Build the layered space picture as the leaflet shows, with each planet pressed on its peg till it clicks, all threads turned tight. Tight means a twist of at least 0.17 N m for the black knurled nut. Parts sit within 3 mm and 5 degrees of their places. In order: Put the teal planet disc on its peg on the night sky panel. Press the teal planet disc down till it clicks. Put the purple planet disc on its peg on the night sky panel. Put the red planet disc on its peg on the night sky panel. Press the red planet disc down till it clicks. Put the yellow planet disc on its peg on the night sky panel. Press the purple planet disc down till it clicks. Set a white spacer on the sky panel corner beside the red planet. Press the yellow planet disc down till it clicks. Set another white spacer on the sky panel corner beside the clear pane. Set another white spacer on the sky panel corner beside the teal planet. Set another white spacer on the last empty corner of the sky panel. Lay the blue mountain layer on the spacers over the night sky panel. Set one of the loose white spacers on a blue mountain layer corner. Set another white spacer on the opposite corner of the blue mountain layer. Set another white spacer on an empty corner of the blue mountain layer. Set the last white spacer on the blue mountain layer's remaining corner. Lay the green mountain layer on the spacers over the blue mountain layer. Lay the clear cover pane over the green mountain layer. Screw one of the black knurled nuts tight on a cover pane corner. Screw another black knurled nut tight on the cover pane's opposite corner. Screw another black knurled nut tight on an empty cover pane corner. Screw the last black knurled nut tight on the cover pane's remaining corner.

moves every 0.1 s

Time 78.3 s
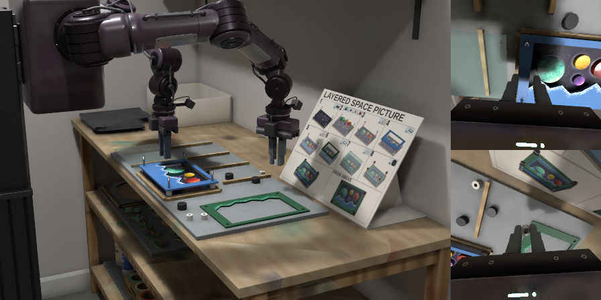C517 R537633653500600500581500441015e501532594 L456638692500600500543500410026e415537744

L503480480
L504491472
L506497464
L507499457
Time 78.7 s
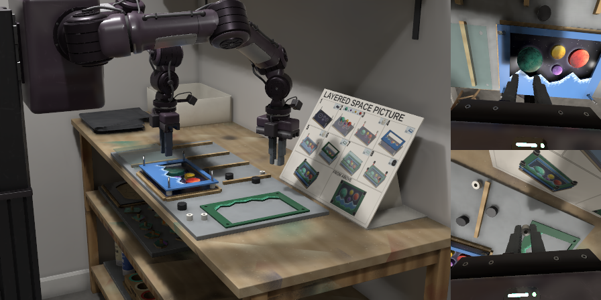C517 R537633653500600500581500441015e501532594 L458634678500600500543500410026e424536738

L507500453
L507499451e536503465
L507499451e534502461
L508499450e532495457
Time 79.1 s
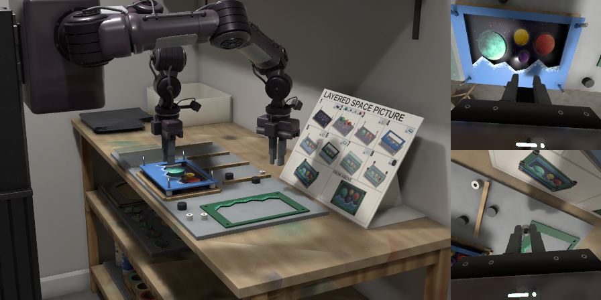C517 R537633652500600500580500441015e501532594 L462634657500600500543501410026e440537723

L507500451e528494456
L507499453
L507499455
L506500459
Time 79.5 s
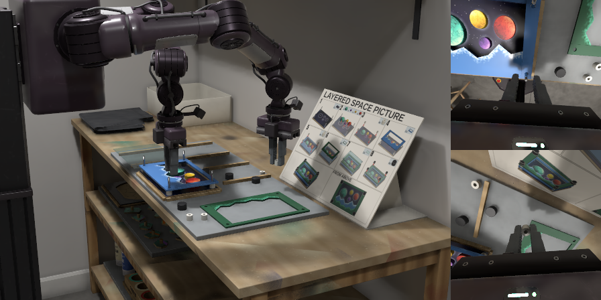C517 R537633652500600500581500441015e501533593 L465634636499600500543501410026e451537704

L504499466
L503499474
L502500484500499499500
L501500491
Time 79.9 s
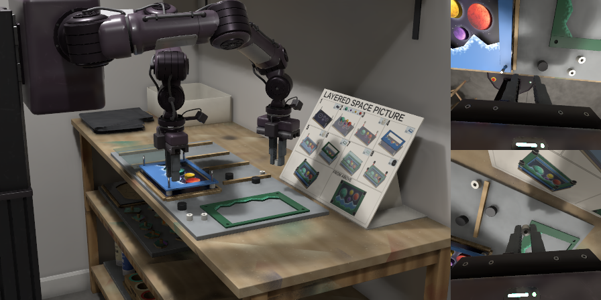C517 R537633652500600500580500441015e501533594 L467635626500600501544501410026e454539692

L500499496
hold
hold
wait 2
L498499502
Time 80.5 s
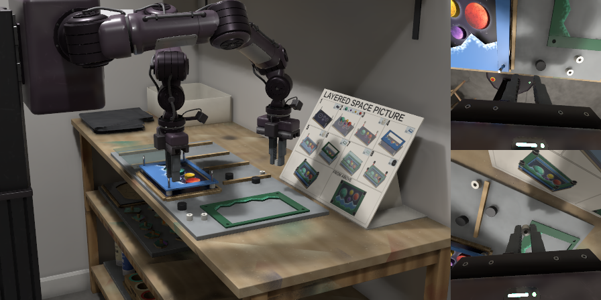C517 R537633652500600500581500441015e501533594 L467634625500600500544500410026e454539691

hold
hold
L499500501
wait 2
B500496500
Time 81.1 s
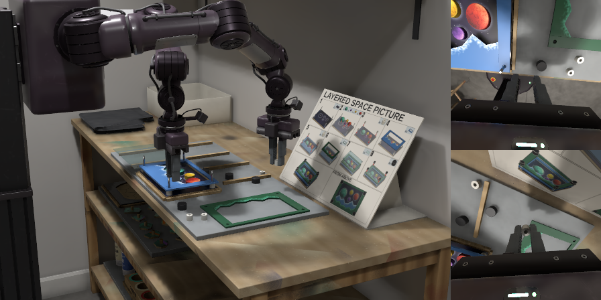C517 R537633652500600500581500441015e501533594 L467635625500600500544500410026e454539692

B500486500
B500473500
B500461499
B501455498
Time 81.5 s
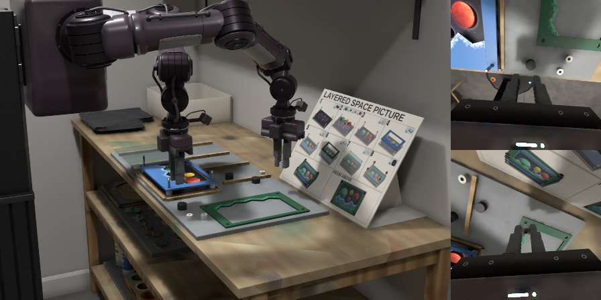C517 R541633644500600500581500441015e506533584 L471634617501600500544500410026e459539682

B501455498
B500461499
L497499504499500500500 B500472500
B500487500
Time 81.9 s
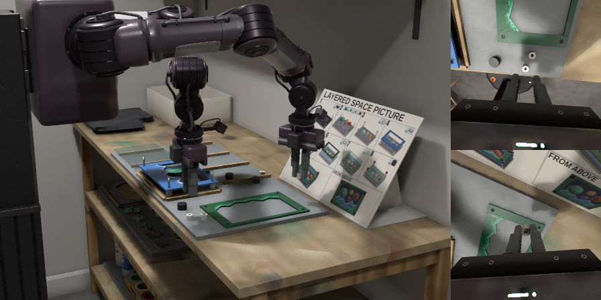C517 R550634625499600501580501440015e513533568 L480635599500600501543501410026e466539667

hold
hold
hold
hold
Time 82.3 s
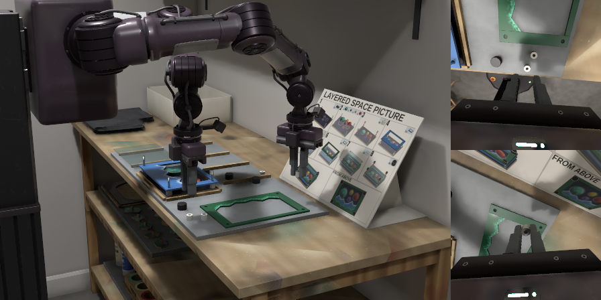C517 R549633627500600500580500440015e513533568 L479634601500600499543499410026e466539667

hold
hold
hold
hold
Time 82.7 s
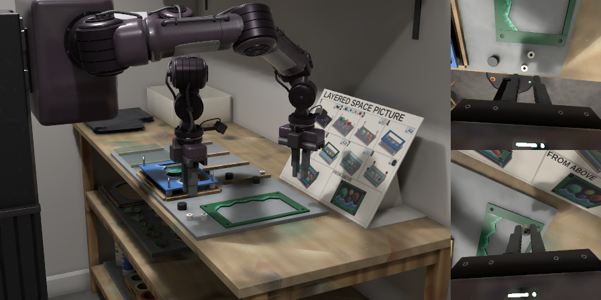C517 R550633625500600500580500440015e513533567 L480635599500600500543500410026e467539666

R498499501 L497512502
L497525502
L498530501
L498529501
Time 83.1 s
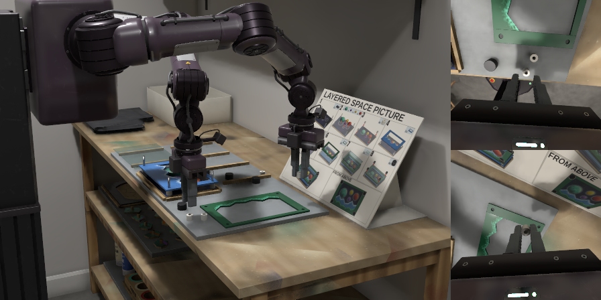C517 R550633626500600500580500440015e513533567 L479644600500600500543500410026e467544665

L498523500
L499516500500500500474
L499508501
hold
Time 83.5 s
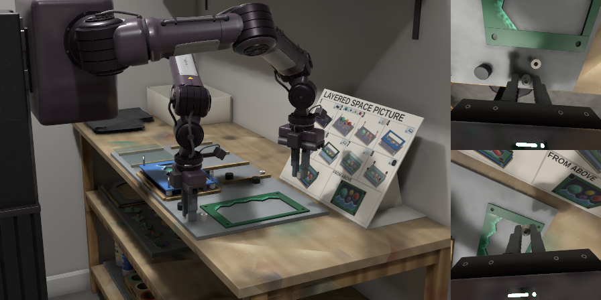C517 R550633626500600500580500440015e513533567 L479651600500600500543500410022e466549664

hold
hold
hold
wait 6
L498498501
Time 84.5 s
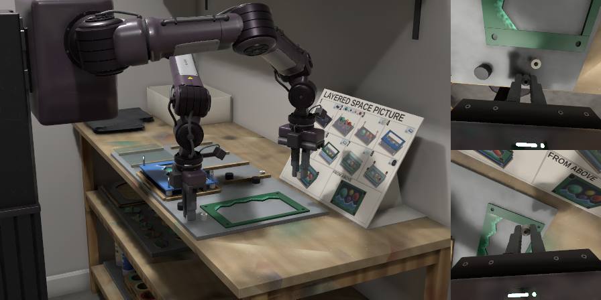C517 R550633626500600500580500440015e513533567 L479651600500600500543500410014e466549664

L497492504
L495484508
L492471516
R497498501 L488461523
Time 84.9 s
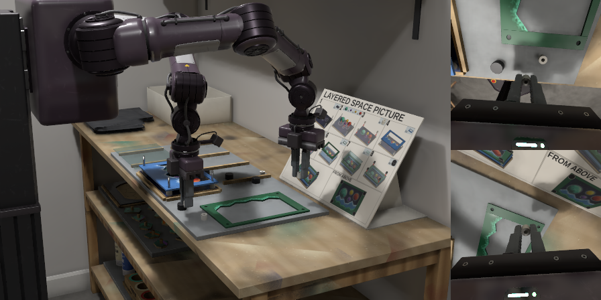C517 R550633626500600500580500440015e513533567 L477642605500600500543500410014e466544669

R494496502500501500500e499501503 L484461531e490471535
R490493504500502500500 L481469538500500500500e486464535
R482492507500504500500 L479482544e480471541
R474493510500506499500 L477493547e475485544
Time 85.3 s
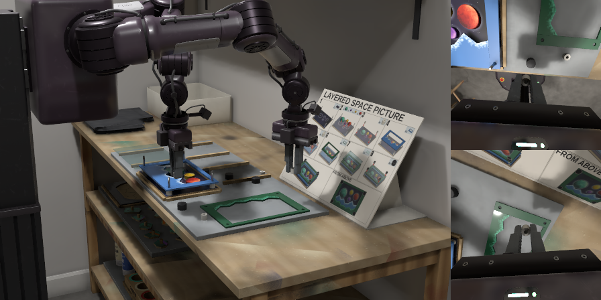C517 R544631628500600500577500437015e513531567 L469631623500600500543500410014e460531685

R465497514500507500500 L476498548
R458497518500507500500 L476499549
R451500520499507500500 L476500548
R448500521500507500500 L477500548
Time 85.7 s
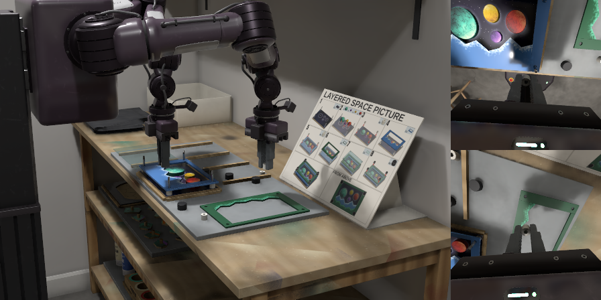C517 R525631636500600500570500428015e513532568 L458630644500600500543499410014e444528705

R446500521500507500500 L477500549
R448499520500507500500 L477500548
R451499520500507501500e492504523 L477499547
R455500518500507501500e490496525 L477499546
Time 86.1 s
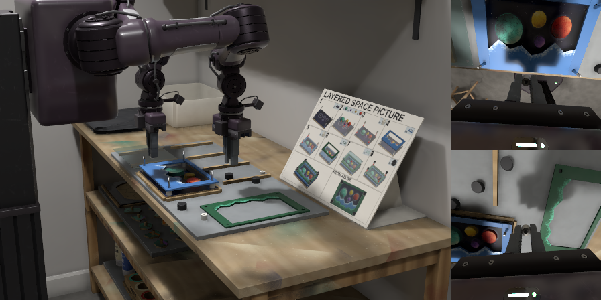C517 R503631646500600500562500421015e511534576 L448631666500600499543499410014e419528721

R463500514500506500500e489495524 L479500543
R471499510500506500500 L481500539e438513511
R481499505500505500500 L484499532
R490499503500503500500 L488499525
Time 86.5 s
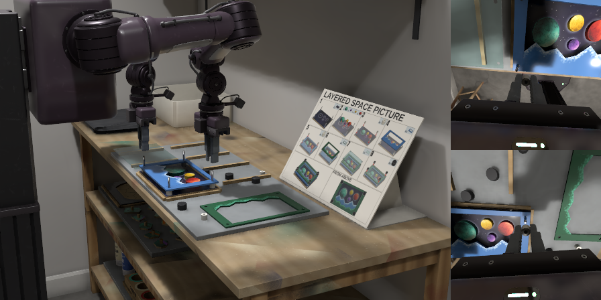C517 R491630651500600499555499417015e507532584 L441631682500600499543499410014e391533726

R496500500 L493500516
R499500499 L496499509
L498499503
hold
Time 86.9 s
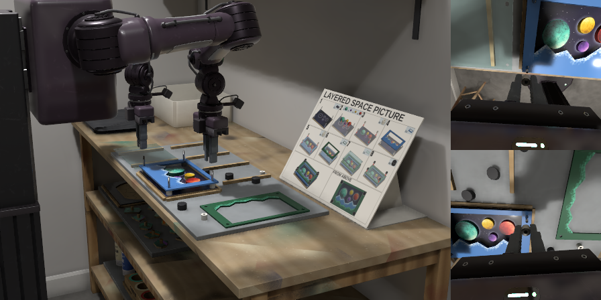C517 R491631651500600499555499416015e507533585 L439631686500600500543500410014e384534726

hold
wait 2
L500499497
hold
hold
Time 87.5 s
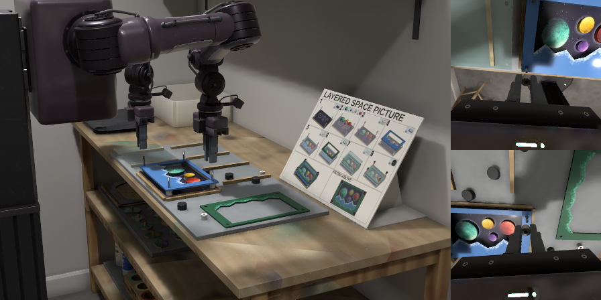C517 R491631651500600499555499416015e507533585 L439631686500600500543500410014e384534726

hold
R501508498501500500500 L502507499
R503516497 L503513499e510506501
R503514497 L502511499e507507501
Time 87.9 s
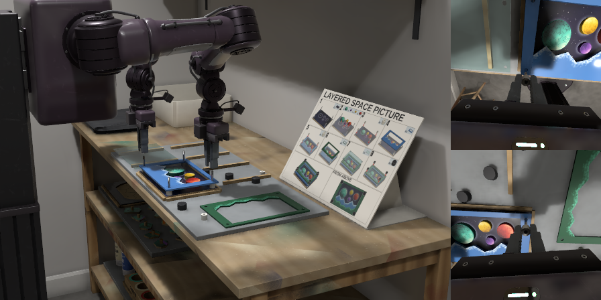C517 R492635650500600500555500416015e507535585 L440634686500600500543500410014e387535726

R501508499 L501507499
R499504499 L500504499
R498503498 L498503499
R499503498 L499503499
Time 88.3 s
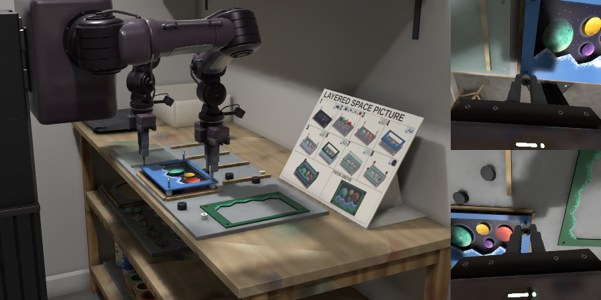C517 R492637650500600500555500416015e507537585 L440637686500600500543500410014e387537726

R500503499 L500503499
R500502499
hold
hold
hold
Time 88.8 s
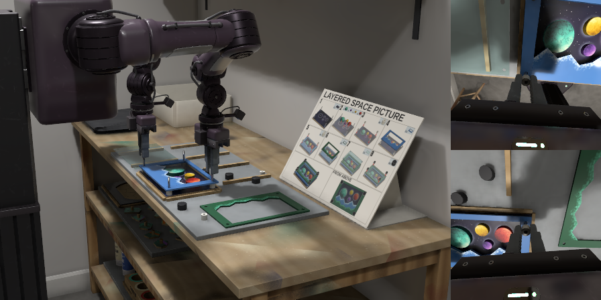C517 R492638650500600500555500416015e507537585 L440637686500600500543500410014e387537727

hold
hold
R500498499
hold
R500499498
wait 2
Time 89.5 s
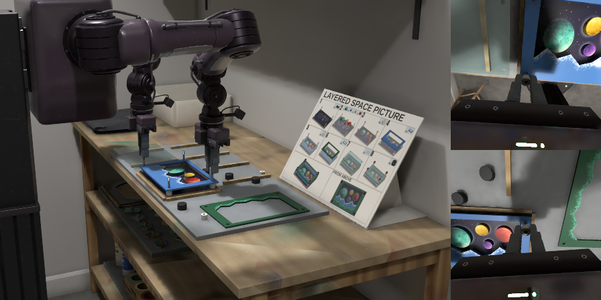C517 R492638650500600500555500416015e507537585 L440637686500600500543500410014e387537727

R500507499 L499508498
R500515499 L499515498e504509501
R500515499 L500514499e503510501
R500517498500500500511 L500510499500499500512
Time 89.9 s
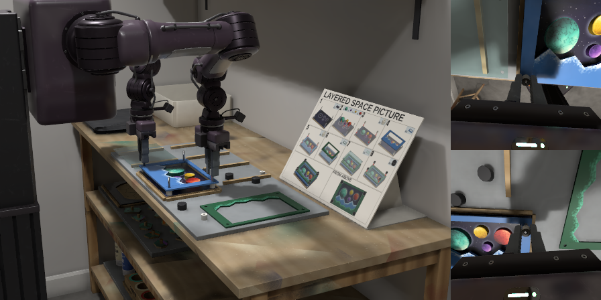C517 R492641650500600500555500416015e507539586 L440642686500600500543500410014e389540727

R500512499 L500505500
L499501499500500500500
R499498498
hold
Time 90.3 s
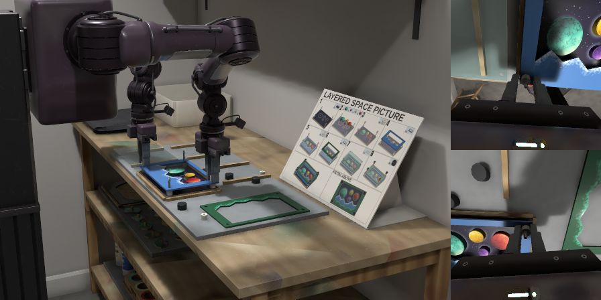C517 R492645650500600500555500416023e506541586 L440644686500600500544500410026e389540727

hold
R500498499 L500498499
R499492499 L500492499
R499485498 L500486499
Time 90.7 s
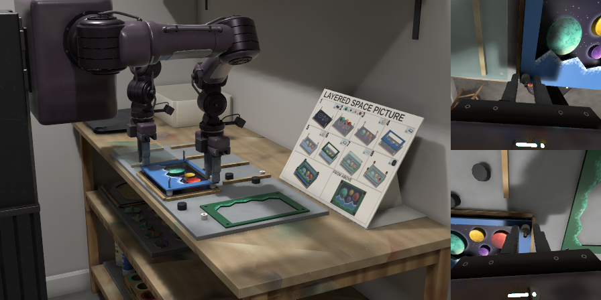C517 R492643651500600500555500416026e507540586 L440642686500600500544500410026e388540727

R499479496 L501480499500498500500
R499476494 L505478498500496500500
R499483488 L512485498500490500500
R499493481 L520493498500484500500
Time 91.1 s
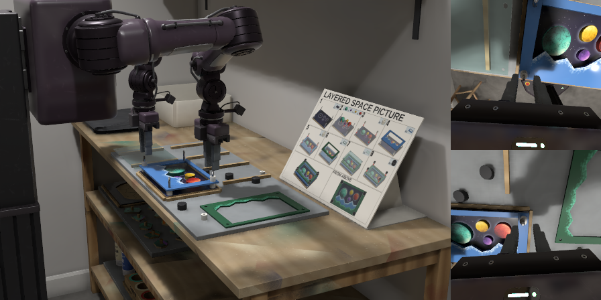C517 R492635648500600500555500416026e508535582 L443635686501600500551499414026e389538727

R498498472 L528498498500481501500
R497499465 L536500498500479501500e540496498
R497500458 L544500498501478500500e543495496
R496500454 L549499498501478499500e546496492
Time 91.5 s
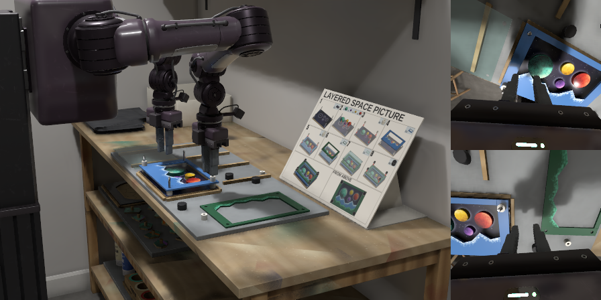C517 R491634633500600500555500416026e513534570 L459635686500600500575500434026e405536726

R496499452 L550498497500478500500
R496499452 L550499497500478500500
R495500455500501500500 L550500498500479499500
R496500460e501496465 L550499499500479499500
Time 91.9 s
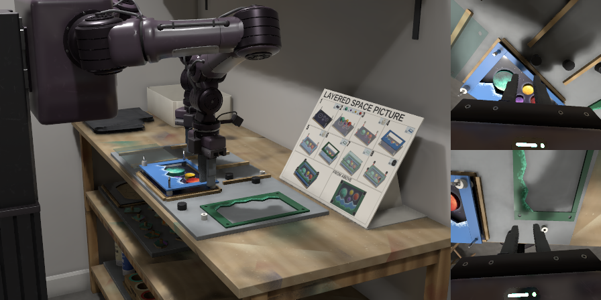C517 R489634613500600501554500416026e516533552 L482635685500600500593500463026e424537720

R497500467 L550499499500478500500
R498500474 L550499498501478500500
R498500482 L550499498501478499500
R498500489 L550499498500478499500e538501468
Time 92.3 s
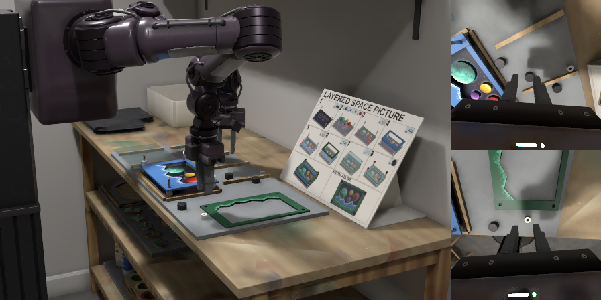C517 R489634601500600501554500416026e515532541 L505634684500600500600500496026e441539710

L546499500500479499500e538498464
R499499499 L543498500501479499500e533502462
L534499500501479499500
L526499500500480500500
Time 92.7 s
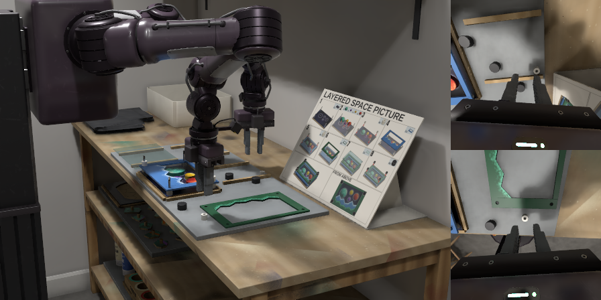C517 R488635600500600500554500416026e515533540 L524635684499600500596500529026e454540695

L518497500500485499500
L508500499501491499500
L502499500
L499499501500499500500
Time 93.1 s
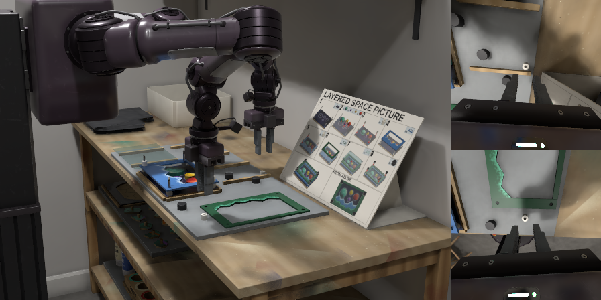C517 R488634600500600501554500416026e515532540 L529634684500600500590500544026e458542688

hold
hold
hold
hold
L497499500
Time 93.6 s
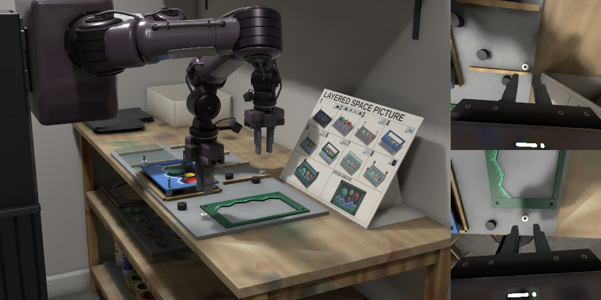C517 R488634600500600500554500416026e515532540 L529634684500600500590500544026e459542688

R498500501 L497499501
L497499501
hold
hold
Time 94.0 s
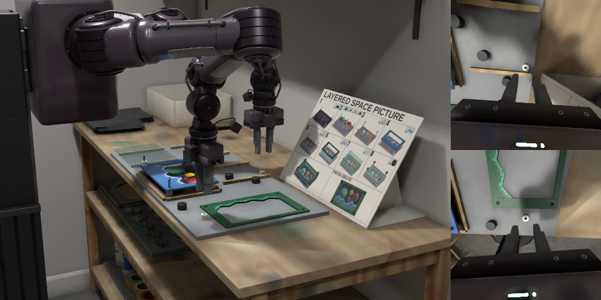C517 R488635600500600500554500416026e515533540 L529634684500600500590500544026e458542688

R499512499 L498512500
R498526500 L497526500
R498532500 L497532500
R499530500 L498529500
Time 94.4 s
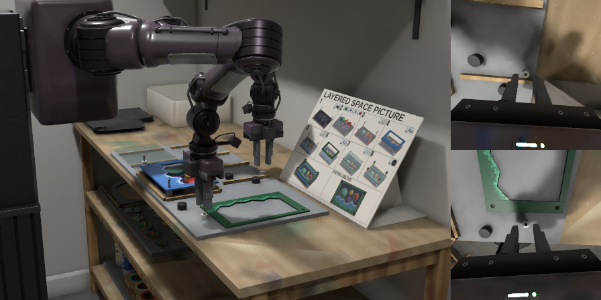C517 R488646600500600500554500416026e515538542 L529645684500600500590500544026e459548686

R498524499500500500500e501511507 L497522499
R498516499e500507506 L497515499
R499508500 L497507500
hold
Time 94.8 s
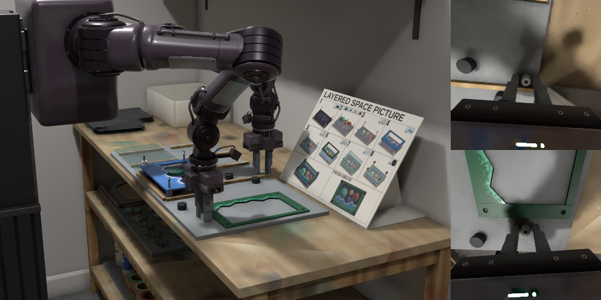C517 R488652600500600500554500416026e516543544 L529651684500600500590500544026e460553683

L498499500
R498499500500500500474 L498499500500500500474
hold
L497499499
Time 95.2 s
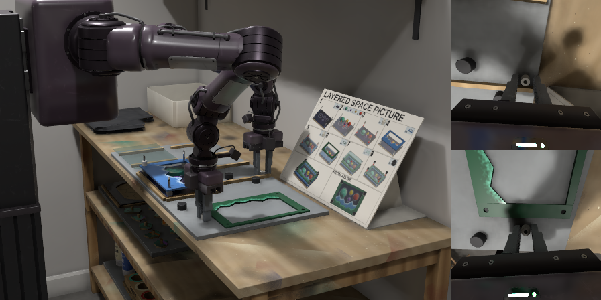C517 R488652600500600500554500416016e516543545 L529651684500600500590500544026e460553683

hold
hold
hold
hold
